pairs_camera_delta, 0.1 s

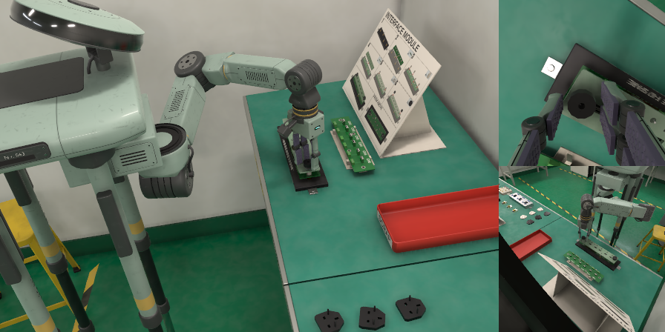R 156 -17 1449, 11 80 59, -59 -43 68, 38. Base. Camera 939, -11 -80 -59

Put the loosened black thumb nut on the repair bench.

position x=+0 y=+0 z=+0 rotation rx=+3.4 ry=+24.2 rz=+18.0 | base forward=+0 left=+0 turn_left=+0.0
